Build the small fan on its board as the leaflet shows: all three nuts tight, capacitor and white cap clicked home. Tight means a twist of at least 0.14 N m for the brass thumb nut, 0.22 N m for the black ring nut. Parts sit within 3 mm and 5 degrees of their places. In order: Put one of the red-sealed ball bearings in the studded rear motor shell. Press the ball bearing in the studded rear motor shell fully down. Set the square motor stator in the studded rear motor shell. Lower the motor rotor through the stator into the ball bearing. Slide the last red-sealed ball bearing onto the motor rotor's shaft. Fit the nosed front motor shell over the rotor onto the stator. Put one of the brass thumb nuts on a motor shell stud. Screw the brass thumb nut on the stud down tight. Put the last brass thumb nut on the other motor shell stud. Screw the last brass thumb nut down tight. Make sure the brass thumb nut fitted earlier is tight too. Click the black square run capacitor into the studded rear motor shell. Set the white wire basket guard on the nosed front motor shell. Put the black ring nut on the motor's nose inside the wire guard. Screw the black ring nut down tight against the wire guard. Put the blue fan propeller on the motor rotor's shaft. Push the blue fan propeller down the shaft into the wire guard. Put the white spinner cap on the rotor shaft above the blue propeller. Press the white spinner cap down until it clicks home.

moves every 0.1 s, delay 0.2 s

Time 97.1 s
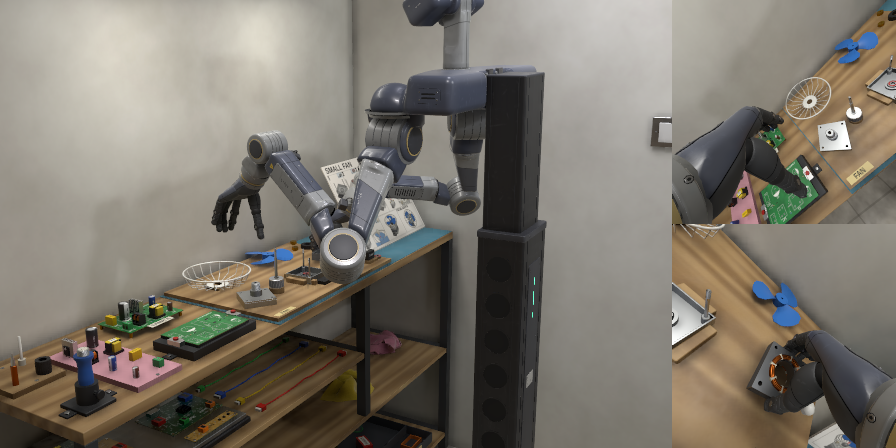C514 R493651781500600500409500543079t515499624i521593625m504593625r488593622l472598606e592612791 L445606675500600500571500430096t515512623i521394624m504394625r487393622l472396602e502604612

Rt503554490i499472499m500487499r500493500
Rt503554489i499470499m500485499r500492500
R501499500t503555486i500466497m500482498r501491500l500497501
R501494500
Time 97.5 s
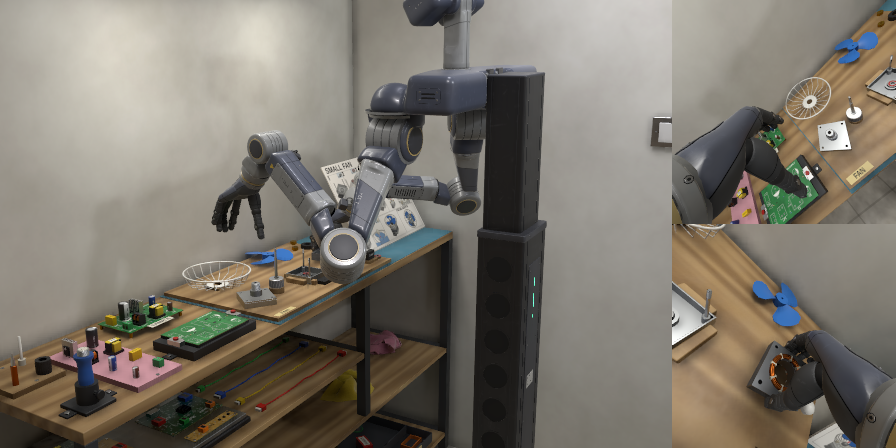C514 R493651781500600500409500542075t516503625i520594625m504594625r487594622l472593608e592612791 L445606675500600500571500430096t515512623i521394624m504394625r487393622l472396602e502604612

R501489500t502555486
R501482500
R501479499e494493508
R501479499e493493509
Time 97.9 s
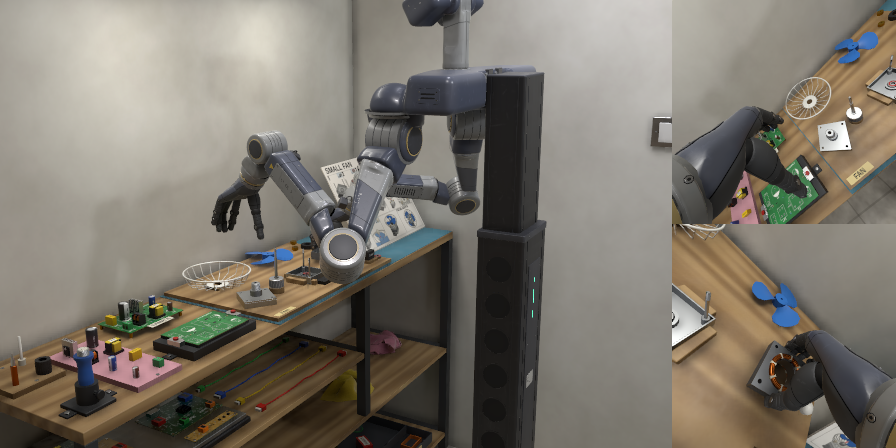C514 R493649781501600500409501542075t517504625i521594626m504594625r488593621l472590609e591612792 L445606675500600500571500430096t515512623i521394624m504394625r487393622l472396602e502604612

R501483500
R501490500
hold
Rt500555486m501482498
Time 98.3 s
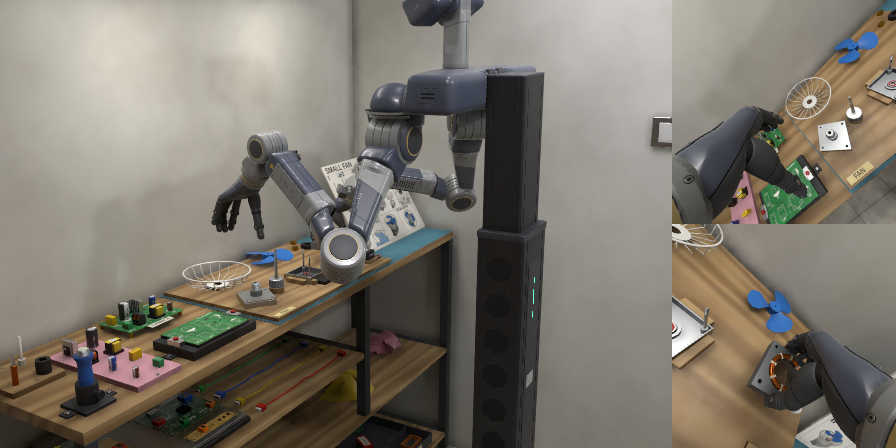C514 R493642781500600500410500543075t517504625i521594626m504594625r488594621l472590609e589610794 L445606675500600500571500430096t515512623i521394624m504394625r487393622l472396602e502604612

hold
hold
hold
R501497500
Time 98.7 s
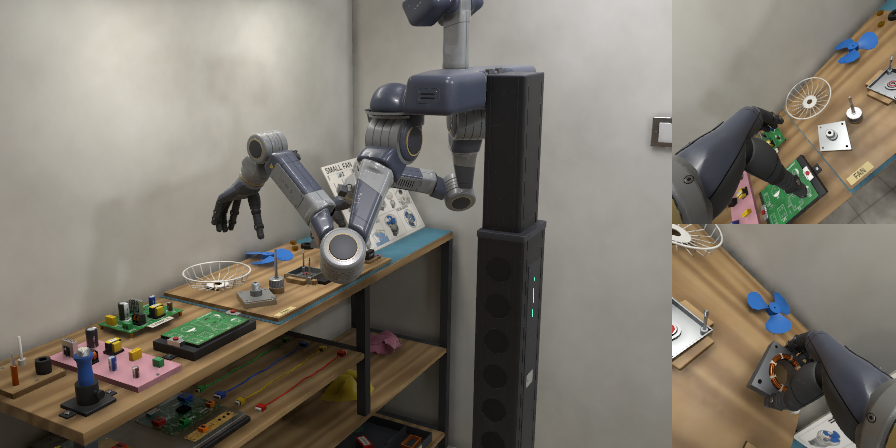C514 R493641781500600500409500542075t516503625i521593626m504594625r488594621l472590609e589610795 L445606675500600500571500430096t515512623i521394624m504394625r487393622l472396602e502604612

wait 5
L501499499
hold
hold
hold
R498492493
R493486485500501500500
